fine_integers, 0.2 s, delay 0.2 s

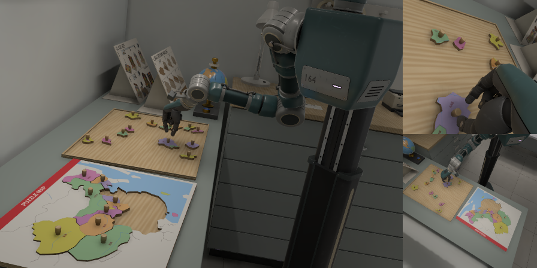R 109 -562 65, 0 -2 -100, 5 -100 2, 10, tips 15 29 125, 15 66 126, 6 43 74, -10 40 66, -21 39 60. Base. Camera 959 545 564, -64 -70 -33, -76 63 14
10865,-56181,6493,31243,813,-85,1048,1528,2896,12457,1495,6550,12592,592,4338,7426,-952,4010,6627,-2116,3903,5976,0,0,0

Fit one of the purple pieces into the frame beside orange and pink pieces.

10925,-56305,5964,31315,683,-46,1018,1540,2877,12460,1477,6525,12585,578,4359,7440,-958,4012,6642,-2097,3897,5970,8,19,0
